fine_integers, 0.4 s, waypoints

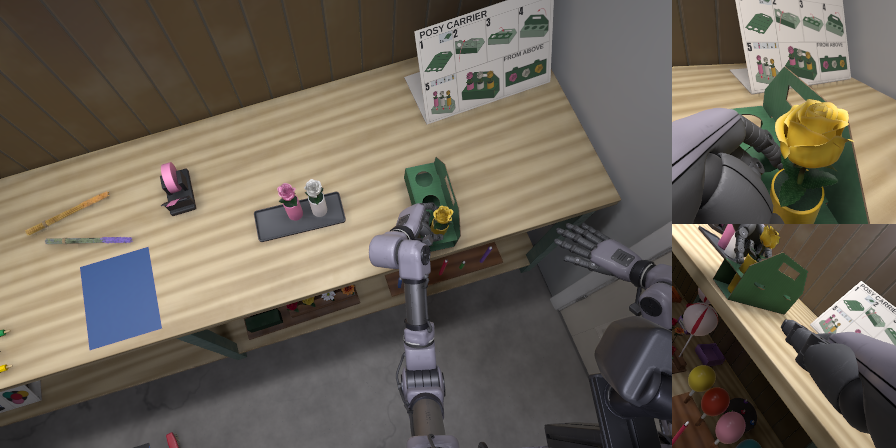R 474 -237 854, 20 17 -97, 72 65 26, 28, tips 56 104 74, 30 140 101, 5 153 102, -20 144 98, -44 120 89. L 602 116 883, -2 -67 -75, -100 0 2, 30, tips 16 -16 124, 23 -77 126, 5 -45 63, -12 -43 56, -28 -40 51. Base. Camera 167 311 2144, 34 5 -94, -7 -99 -8
47385,-23727,85449,12200,27509,3637,2758,5589,10408,7404,2990,14026,10085,500,15307,10183,-2008,14449,9758,-4371,11963,8858,60249,11550,88291,17964,-17820,6610,3021,1571,-1554,12437,2316,-7664,12554,500,-4486,6287,-1178,-4300,5610,-2768,-3984,5068,0,0,0

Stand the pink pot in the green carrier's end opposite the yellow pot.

47442,-23738,85453,12201,27561,3646,2670,5581,10416,7403,3036,14282,9660,500,15310,10178,-2020,14459,9745,-4469,12184,8539,60328,12748,88891,17963,-17822,6615,3172,1577,-1471,12437,2292,-7712,12553,500,-4432,7076,-1165,-4104,6292,-2702,-3768,5812,-6,7,-1
